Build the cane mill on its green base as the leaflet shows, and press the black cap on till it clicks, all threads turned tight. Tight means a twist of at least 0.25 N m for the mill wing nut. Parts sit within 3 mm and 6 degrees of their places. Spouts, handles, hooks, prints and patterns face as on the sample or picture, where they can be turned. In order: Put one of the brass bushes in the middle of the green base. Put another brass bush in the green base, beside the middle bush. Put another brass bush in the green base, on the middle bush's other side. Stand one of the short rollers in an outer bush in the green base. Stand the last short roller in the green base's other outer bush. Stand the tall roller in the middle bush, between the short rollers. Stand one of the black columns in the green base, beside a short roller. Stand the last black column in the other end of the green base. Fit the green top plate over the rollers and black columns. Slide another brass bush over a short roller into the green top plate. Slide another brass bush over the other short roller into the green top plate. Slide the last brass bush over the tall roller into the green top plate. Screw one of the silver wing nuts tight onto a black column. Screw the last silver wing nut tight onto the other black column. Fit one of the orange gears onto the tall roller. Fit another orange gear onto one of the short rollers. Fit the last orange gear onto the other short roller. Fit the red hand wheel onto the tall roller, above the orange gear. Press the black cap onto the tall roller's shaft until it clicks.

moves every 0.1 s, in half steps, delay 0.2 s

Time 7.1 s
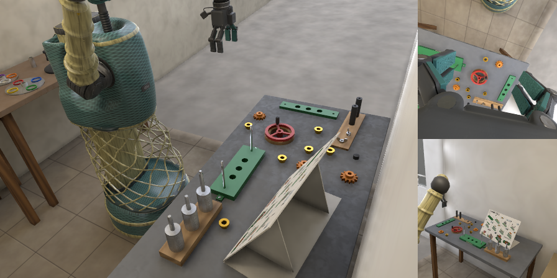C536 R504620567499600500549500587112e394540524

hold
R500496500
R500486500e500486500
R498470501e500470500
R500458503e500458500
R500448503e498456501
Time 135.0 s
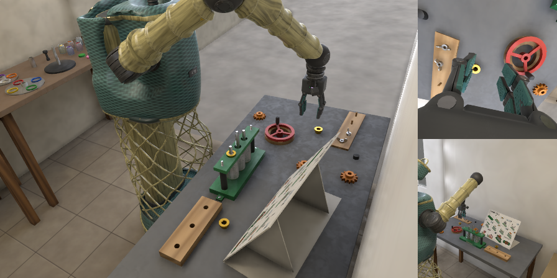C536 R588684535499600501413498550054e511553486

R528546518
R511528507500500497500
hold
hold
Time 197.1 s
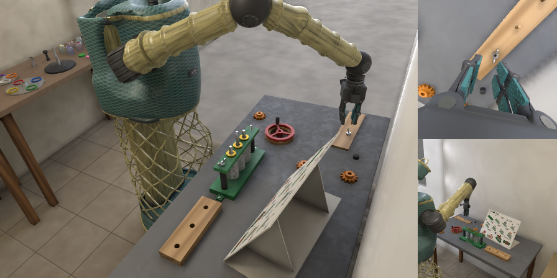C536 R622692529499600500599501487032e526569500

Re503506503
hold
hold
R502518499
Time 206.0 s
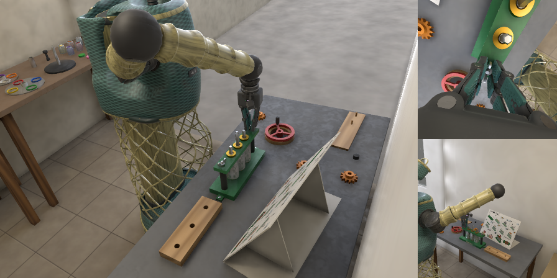C536 R522676512499600500408499539012e454558434

R500506500500602500500e506480513
R500506500500606500500
R500506500500606500500e507478515
R500506500500604500500
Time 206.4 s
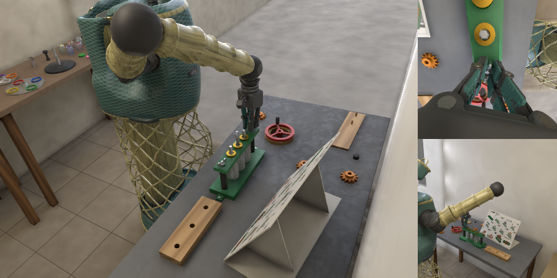C536 R522676512499600501453499588012e455553437

R500506500500604500500e508476519
R500506500500606500500e508476519
R500506500500606500500
R500504500500606500500e512470527
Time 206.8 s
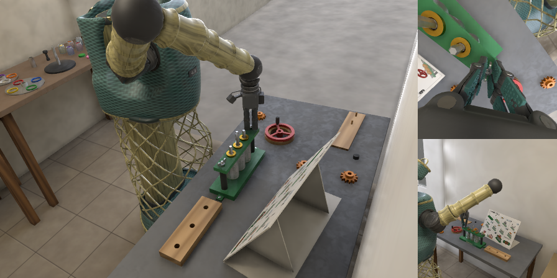C536 R522676512500600501528499596012e456548440

R500504500500608500500e509470526
R500504500500608500500e513468531
R500504500500610500500
R500504500500610500500e515462540
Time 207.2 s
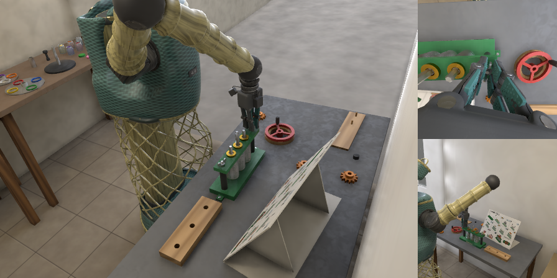C536 R522676512500600501587500549012e458541446

R500504500500610500500
R500504500501612502500e517460549
R500504500501588502500e516470539
R500504500500544500500
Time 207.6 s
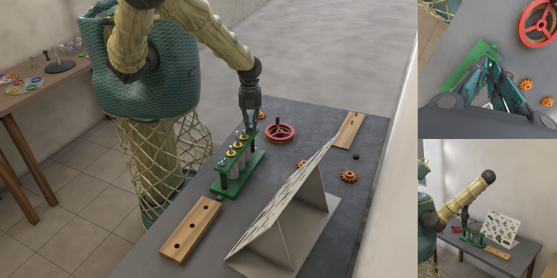C536 R522676512500600501595501470012e460532456

hold
hold
R500504500500500500535
hold
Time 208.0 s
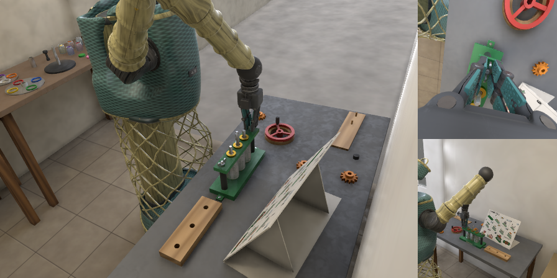C536 R522676512500600501588501452012e461529458

hold
hold
hold
hold
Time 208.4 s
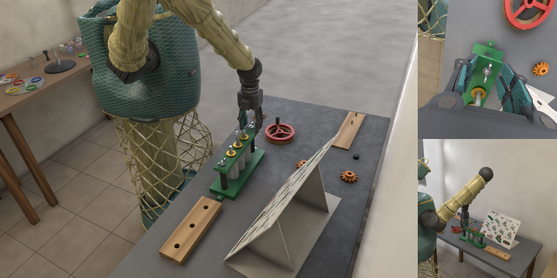C536 R522677512500600501588501452048e462530459

R500500500500494500500
R500500500500456500500e492522475
R500500500500416500500e487540456
R500500500500398500500e486546452
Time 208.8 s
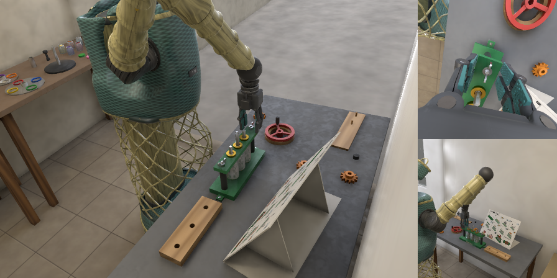C536 R522677512500600501593501465048e461531456

R500500500500394500500e487542456
R501500502500394500500e489540462
R501500502500394500500e490538466
R500500500500394500500e490536469
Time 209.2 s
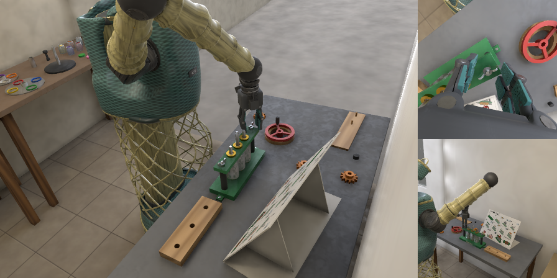C536 R522677512499600501592500540048e458540447

R498500501500394500500e491536471
R498500501500394500500
R498502501500394500500e494530477
R501500502500392500500e494532477
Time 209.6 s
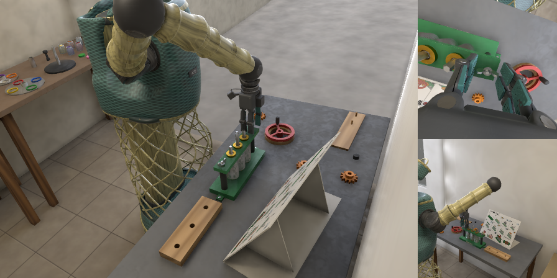C536 R522677512499600501536499593048e456548441

R500500500500392500500
R500500500502394499500e492526481
R500500503500394500500e495530478
R501500502500394500500
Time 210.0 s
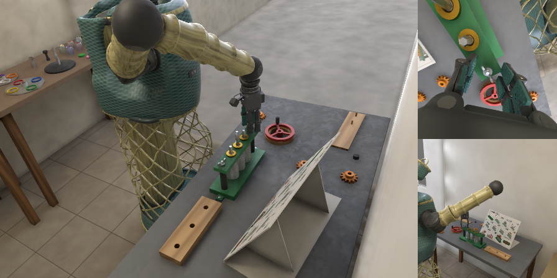C536 R522677512499600501458499591048e455554436

R502500499500394500500e496522485
R500500500502394499500
R498500501500394500500e496524485
R498500501500396500500
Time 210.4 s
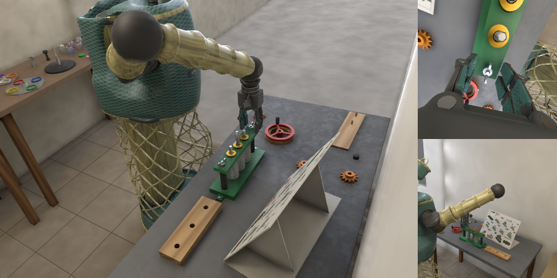C536 R522677512499600501406499533048e454559433

R501502502500398500500e497522487
R501500502500398500500
R500500500502398499500e495518491
R500500500502398499500e494520489
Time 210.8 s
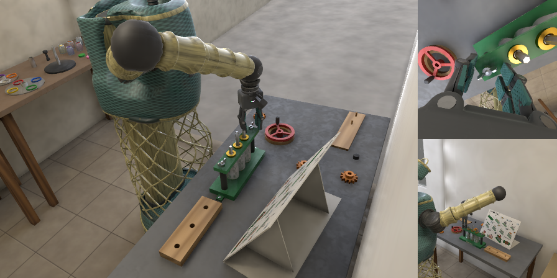C536 R522677512499600501409499458048e453563431

R498500501500398500500e497520490
R498500501500400500500
R501500502500400500500e498518491
R501500502500398500500
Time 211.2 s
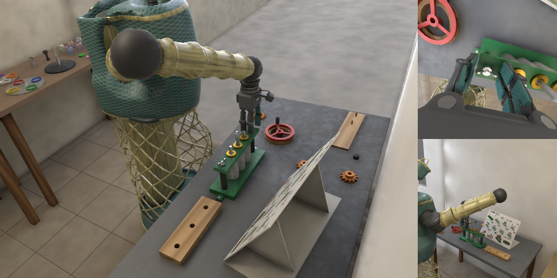C536 R522677512499600501463500407048e453567429

R500500500500398500500e498518491
R501498502502422499500
R501500502502462499500
R500500500500490500500
